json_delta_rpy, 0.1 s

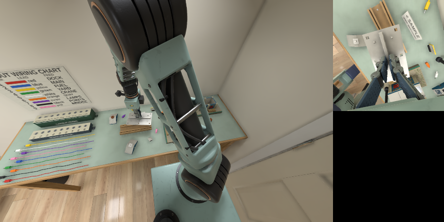R 418 208 179, 0 1 -100, 98 -21 -1, 7. Base. Head -11 52. Camera -6 120 740, 60 -12 -79, -20 -98 0

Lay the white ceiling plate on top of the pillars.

{"arm": {"position": {"x": 6.6, "y": -27.1, "z": 2.2}, "rotation": {"roll": 0.0, "pitch": 0.0, "yaw": 0.7}, "grip": 0.00}}
